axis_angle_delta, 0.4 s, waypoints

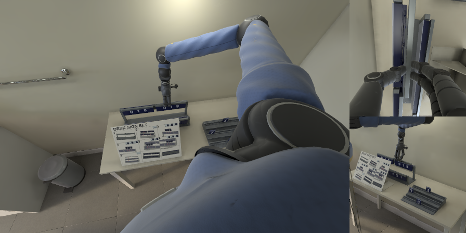R 687 -471 210, -4 4 -100, -86 51 6, 6, tips 0 -14 176, 15 15 178, -15 15 178. Base. Head -41 52. Camera 114 -58 952, 46 -40 -79, -65 -76 0

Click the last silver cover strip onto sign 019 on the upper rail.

position: 0.8 -0.7 -0.4; rotation: -0.93 -0.21 -0.32 0.1; gripper: 0.0; thumb: 0.0 3.2 -1.9; index: 0.0 -2.7 -1.3; middle: 0.0 -2.5 -1.2
base: 0.0 0.0 0.0
head: 0.2 0.0
